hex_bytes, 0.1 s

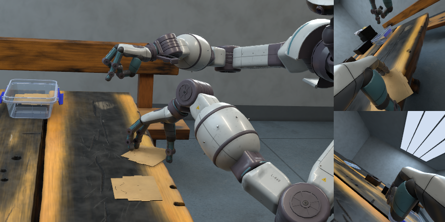R -165 408 1652, -58 76 -29, -68 -65 -34, 0, tips 29 54 100, 26 59 153, 9 55 93. L 1 578 1429, -8 100 1, 87 7 -49, 105, tips 22 2 153, 30 -122 155, 5 -125 154. Camera 1373, 2 30 95, 100 -8 0

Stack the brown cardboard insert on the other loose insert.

800800800800800800FFF8008008008008008008008008008038067F38008008003D3800800800800800800800800800
